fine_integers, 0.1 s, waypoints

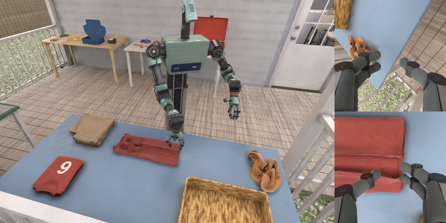R 532 -179 858, -1 -1 -100, 42 91 -1, 32, tips 0 -25 145, 12 24 146, -12 24 146. L 441 276 962, 58 -18 -80, -81 0 -59, 32, tips 0 25 145, 12 -24 147, -12 -24 147. Base. Camera 1327 -425 1761, -78 19 -59, 22 97 1
53246,-17905,85753,-6829,-30613,151,3237,0,-2531,14491,1151,2423,14626,-1152,2409,14647,44050,27575,96175,-18604,19759,-7983,3211,0,2495,14536,1152,-2433,14681,-1151,-2420,14659,0,0,0

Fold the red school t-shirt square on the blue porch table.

54205,-16821,83495,-6944,-30635,-11,3196,0,-2546,14585,1152,2531,14620,-1151,2499,14641,44124,27508,96160,-18605,19803,-7959,3181,0,2541,14590,1151,-2441,14692,-1151,-2450,14647,59,-58,-1
